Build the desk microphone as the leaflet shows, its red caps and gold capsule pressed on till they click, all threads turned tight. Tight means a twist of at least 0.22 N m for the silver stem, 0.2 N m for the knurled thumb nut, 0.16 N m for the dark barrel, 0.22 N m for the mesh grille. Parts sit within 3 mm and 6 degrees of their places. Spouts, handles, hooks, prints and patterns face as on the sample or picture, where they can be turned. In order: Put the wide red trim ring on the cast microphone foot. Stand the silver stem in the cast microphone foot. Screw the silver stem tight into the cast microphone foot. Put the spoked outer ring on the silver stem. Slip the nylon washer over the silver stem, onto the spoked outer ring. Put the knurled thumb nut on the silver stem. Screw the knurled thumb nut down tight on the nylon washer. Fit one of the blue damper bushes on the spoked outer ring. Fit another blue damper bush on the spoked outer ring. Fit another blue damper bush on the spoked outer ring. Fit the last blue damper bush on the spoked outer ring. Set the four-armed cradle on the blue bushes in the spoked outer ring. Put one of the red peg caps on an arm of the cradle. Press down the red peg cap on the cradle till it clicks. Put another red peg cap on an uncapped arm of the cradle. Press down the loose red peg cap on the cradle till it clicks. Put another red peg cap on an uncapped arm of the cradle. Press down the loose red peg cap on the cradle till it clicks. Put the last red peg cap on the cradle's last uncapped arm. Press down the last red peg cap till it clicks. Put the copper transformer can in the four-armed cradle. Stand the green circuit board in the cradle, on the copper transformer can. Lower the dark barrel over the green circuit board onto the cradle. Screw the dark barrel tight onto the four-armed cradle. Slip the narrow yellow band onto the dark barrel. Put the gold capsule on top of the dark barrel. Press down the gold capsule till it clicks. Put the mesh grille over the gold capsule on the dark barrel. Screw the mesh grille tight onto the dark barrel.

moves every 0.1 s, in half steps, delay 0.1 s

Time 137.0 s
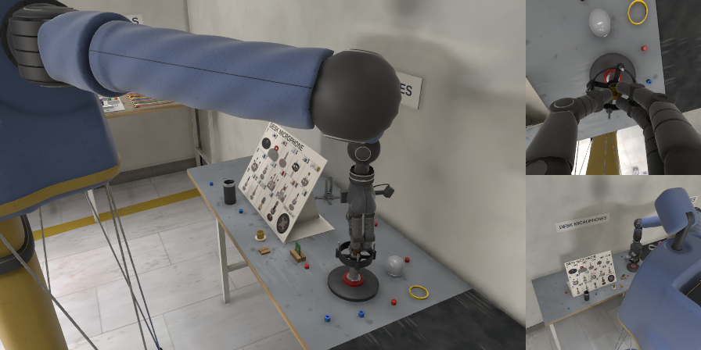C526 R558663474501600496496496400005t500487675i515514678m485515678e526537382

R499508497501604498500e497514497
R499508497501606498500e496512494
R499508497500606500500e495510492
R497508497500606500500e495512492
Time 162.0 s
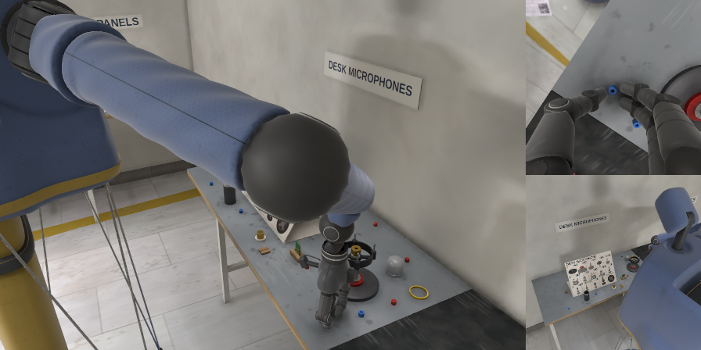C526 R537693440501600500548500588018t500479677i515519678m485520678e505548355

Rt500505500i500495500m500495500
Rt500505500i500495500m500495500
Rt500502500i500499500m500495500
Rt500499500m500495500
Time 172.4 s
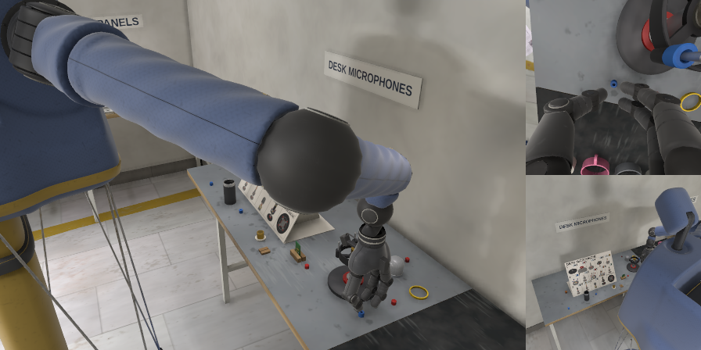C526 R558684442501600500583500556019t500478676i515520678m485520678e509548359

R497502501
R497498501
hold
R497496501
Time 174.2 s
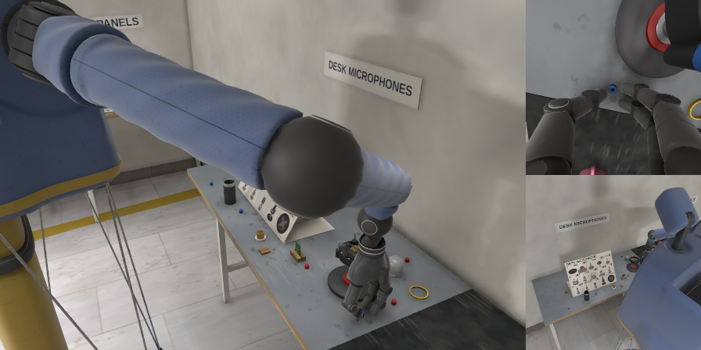C526 R559691442500600500583500556019t500478676i515520678m485520678e510551361

R498508499
R497508501
R497496501
Rm500501500
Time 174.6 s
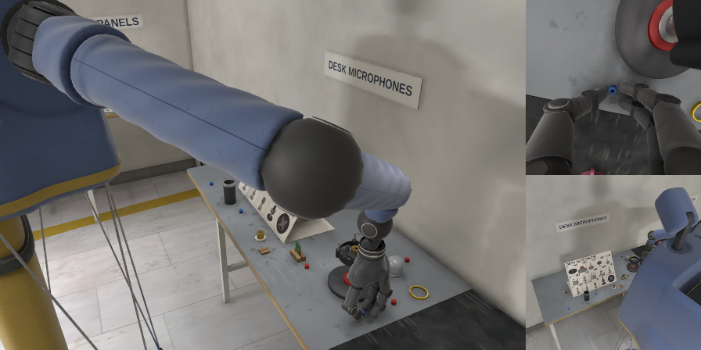C526 R559693442501600500583500556019t500478676i515520678m485520678e510552362

hold
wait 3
Ri500499500m500499500
Rt500504500i500496500m500496500
hold
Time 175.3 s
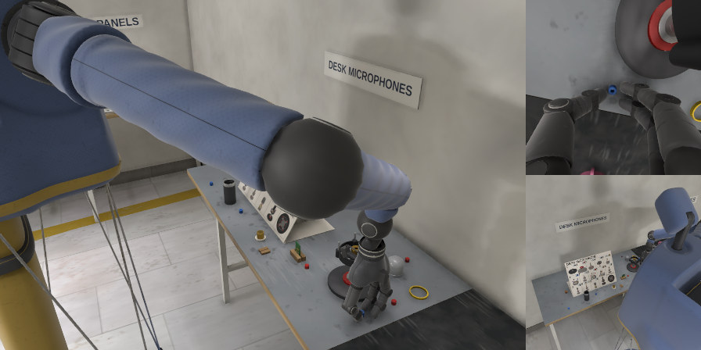C526 R559693442501600500583500556019t500478676i515520678m485520678e510552362

Rt500504500i500496500m500496500
Rt500504500i500496500m500496500
Rt500504500i500496500m500496500
Rt500504500i500496500m500496500
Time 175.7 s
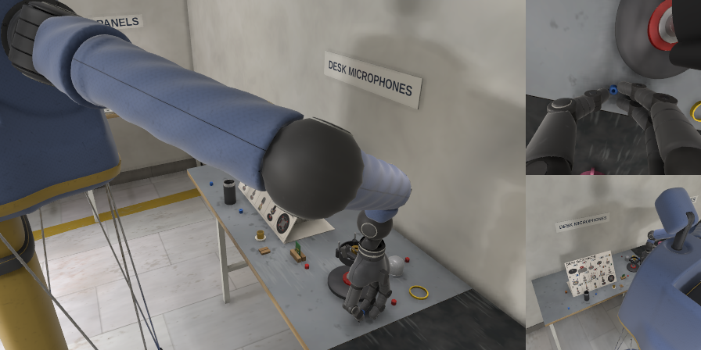C526 R559693442501600500583500556010t500483676i515515678m485516678e510552362

Rt500499500i500501500m500496500
Rm500496500
Rm500495500
Ri500499500m500499500
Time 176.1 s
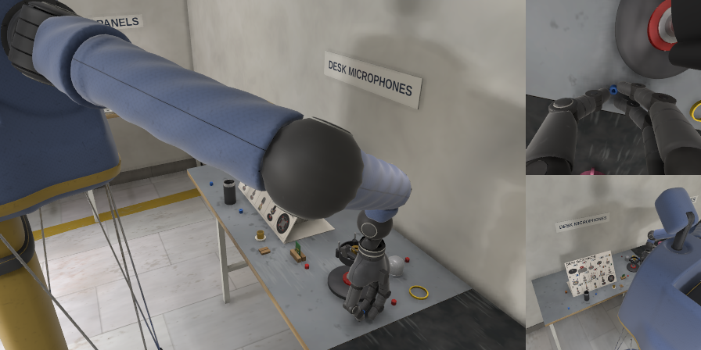C526 R559693442501600500583500556007t500484677i515515678m485512678e510552362

Rt500504499i500496499m500499499
Rt500508497i500493498m500497498
Rt500510496i500492497m500495497
Rt500508497
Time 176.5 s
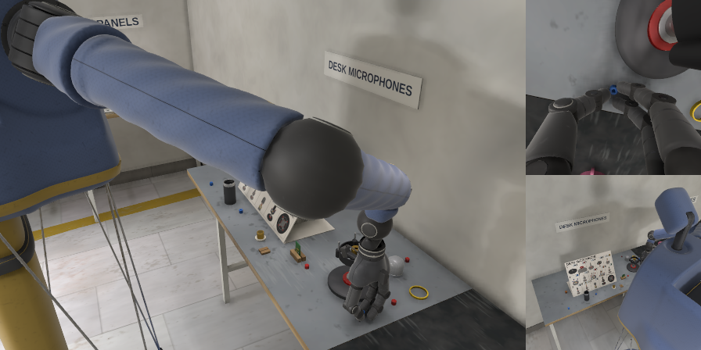C526 R559693442501600500583500556004t500485676i515514678m485508677e510552362

Ri500492497m500497499
Ri500491497
hold
hold
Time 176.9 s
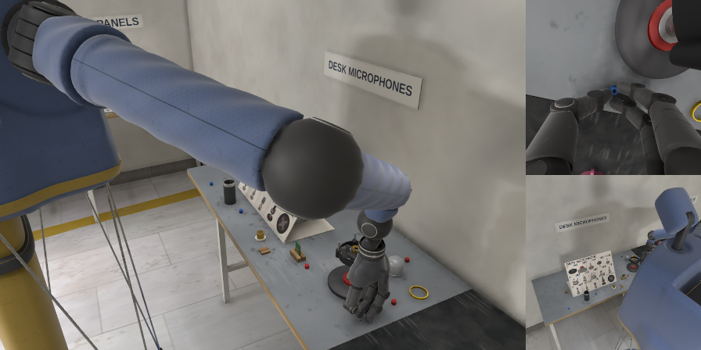C526 R559693442501600500583500556000t500487675i515515678m485504675e510552362

R498492499
R498486499
R497472501500496500500
R497456503501494498500
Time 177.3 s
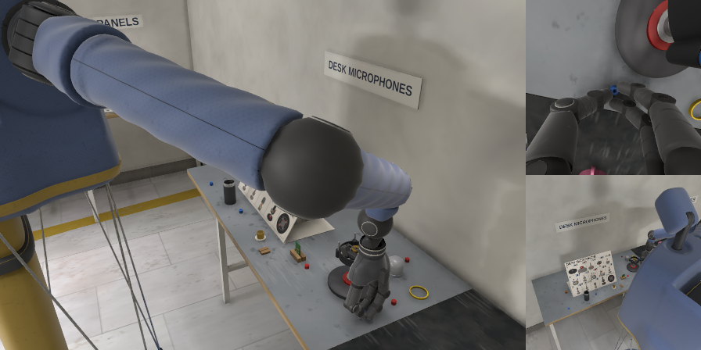C526 R559691442501600500582500557000t500487675i515515678m485504675e510551361

R499436504503492499500
R497422507503488499500
R498410512503486499500
R499404519502486501500
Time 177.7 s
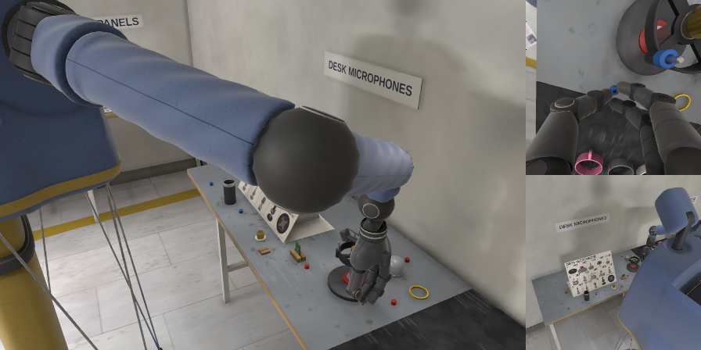C526 R559678443502600502578498563000t500487675i515515678m485504675e508547358

R500402530502486501500
R502408541502486501500i500490496
R500420558503486499500e518488520
R503434573503484499500e530492535
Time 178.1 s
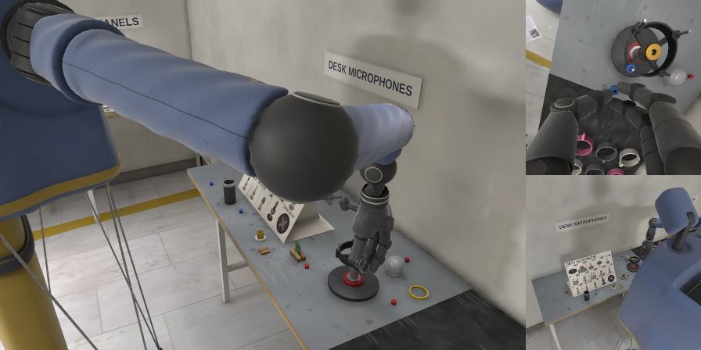C526 R559658450502600504571496570000t500487675i515515678m485504675e507542356

R502454586502484501500
R503474595502486501500
R502486592502488501500
R500490585503488499500
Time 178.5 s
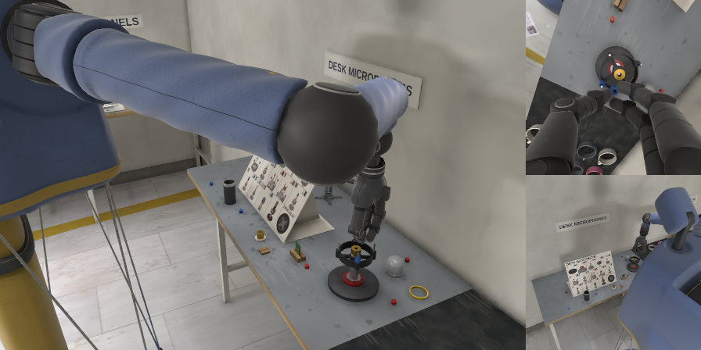C526 R560651468502600506563494577000t500487675i515514678m485504675e515543366

R500498570503488499500
R499506555503490499500
R498516533
R498520516502498501500
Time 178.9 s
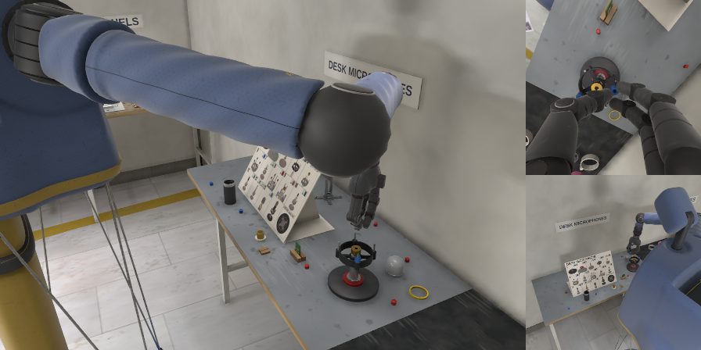C526 R561651482501600507557493582000t500487675i515514678m485504675e521546376

R499518504502498501500
R497512501
R496506499e499500497
R496502500e499498497
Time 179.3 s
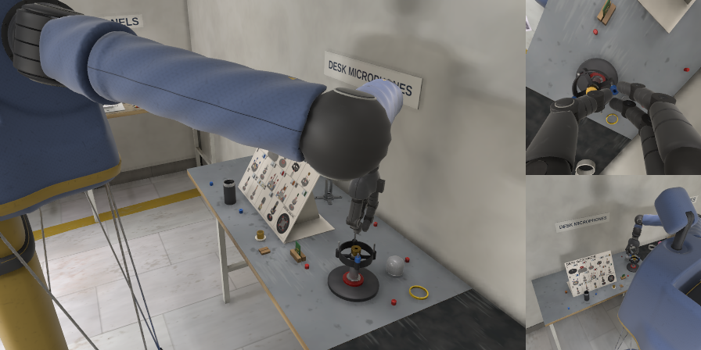C526 R561655483501600508556493582000t500487675i515514678m485504675e522548378

Re500500500
hold
hold
R498496499t500505499i500489496
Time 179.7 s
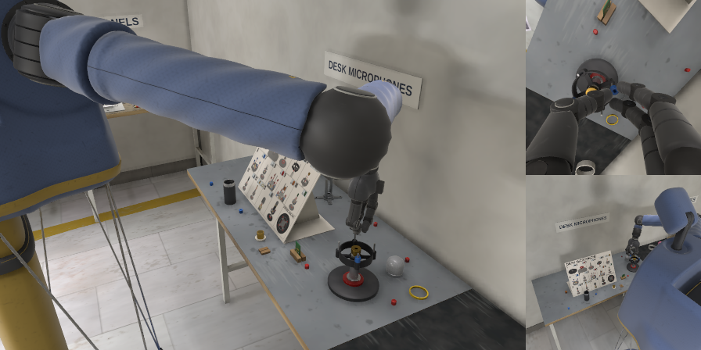C526 R561656483501600508556493582000t500487675i515514678m485504675e522547378

hold
hold
hold
hold
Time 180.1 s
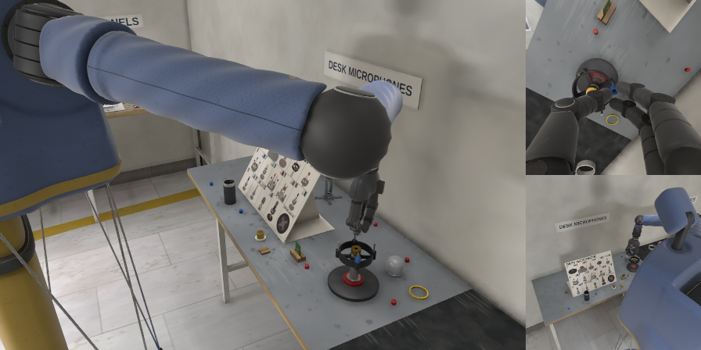C526 R561656483501600508556493582000t500487676i515514678m485504675e522547378

R496498500
R496502500
R494504500
R496504500
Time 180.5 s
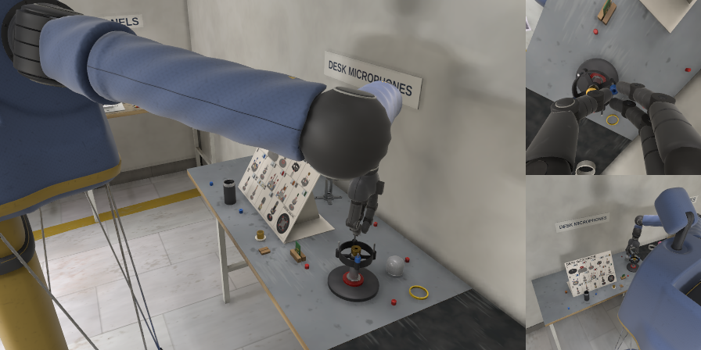C526 R561657483501600508556493582000t500487676i515514678m485504675e522547378

R496506500
R496506500
R496506500
R497504501
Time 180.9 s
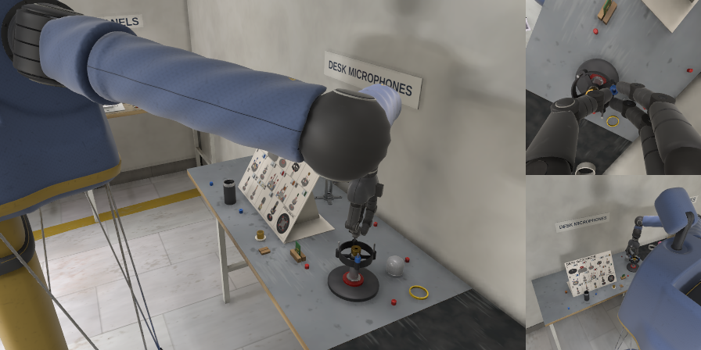C526 R560658483501600508556493582000t500487676i515514678m485504675e522548378

hold
R497496501
hold
hold
